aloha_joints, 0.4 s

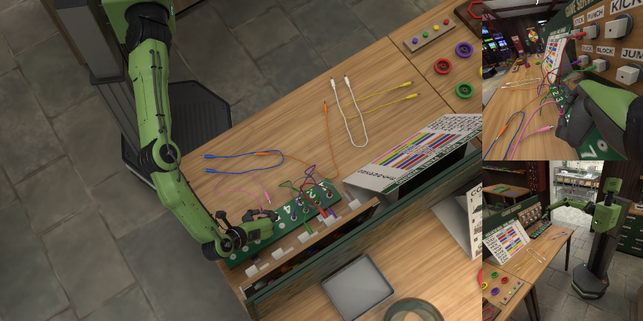R joints -42 85 45 71 123, 326 -607 910, 14 68 -72, 98 -20 0, 1, tips 17 35 107, 19 57 108, 7 45 63, -10 43 57. Torso joints 674. Base. Camera 306 -1066 2512, -1 36 -93, 99 -11 -6
[-0.728, 1.481, 0.779, 1.232, 2.151, 0.01, 0.017, 0.035, 0.107, 0.019, 0.057, 0.108, 0.007, 0.045, 0.063, -0.010, 0.043, 0.057, 0.674, 0.000, 0.000, 0.000]

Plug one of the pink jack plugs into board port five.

[-0.728, 1.482, 0.779, 1.228, 2.152, 0.00, 0.018, 0.040, 0.104, 0.019, 0.053, 0.106, 0.007, 0.044, 0.063, -0.010, 0.043, 0.057, 0.674, 0.019, 0.000, 0.033]
